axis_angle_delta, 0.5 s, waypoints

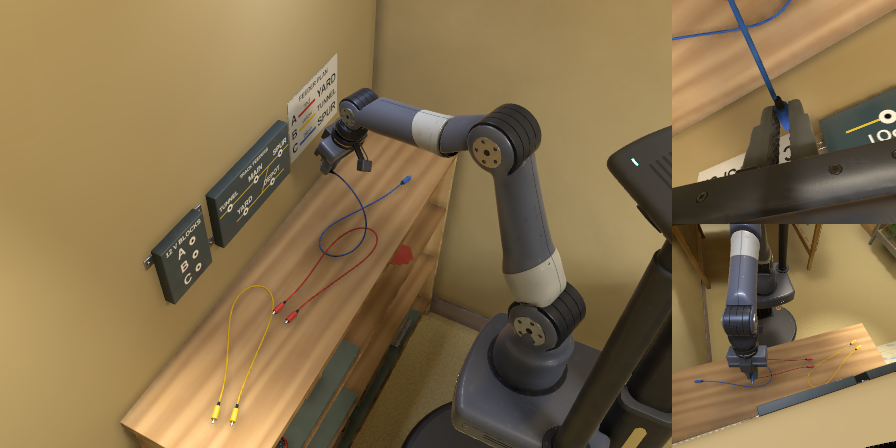R 615 -160 227, 38 -9 -92, 27 96 1, 12. Base. Camera 75 841 1235, 32 -61 -73, -89 -46 0

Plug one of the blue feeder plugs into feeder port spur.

position: 3.9 5.5 3.9; rotation: 0.02 0.00 1.00 14.7; gripper: 0.0
base: 0.0 0.0 0.1
